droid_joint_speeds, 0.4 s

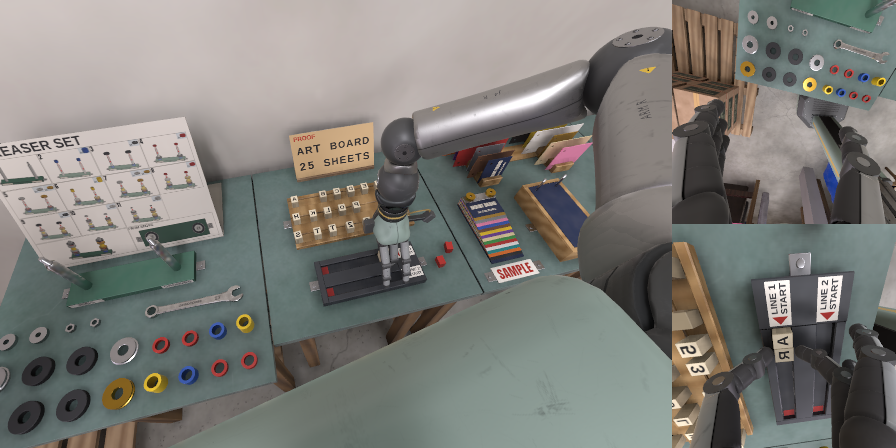R joints 92 53 -121 116 -65 -7 -20, 401 -275 863, -8 1 -100, -98 16 8, 25, tips 0 -22 145, 23 79 145, 0 20 147, -23 78 145. L joints 11 129 -5 127 -71 35 -143, 347 444 1177, 0 0 -100, 0 -100 0, 126, tips 0 76 145, 23 -74 147, 0 -74 147, -23 -74 147. Torso joints 800. Base. Head -23 56. Camera 119 -27 1514, 51 -22 -83, -39 -92 0

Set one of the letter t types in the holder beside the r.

[0.08, -0.03, 0.06, 0.01, -0.09, 0.09, 0.06, 0.66, 0.000, -0.010, 0.000, 0.000, 0.038, -0.026, 0.000, 0.010, 0.000, 0.000, 0.040, -0.026, -0.01, 0.00, 0.00, 0.00, 0.00, 0.00, 0.00, 0.00, 0.000, 0.000, 0.000, 0.000, 0.000, 0.000, 0.000, 0.000, 0.000, 0.000, 0.000, 0.000, -0.001, 0.000, 0.000, 0.000, 0.00, 0.00]
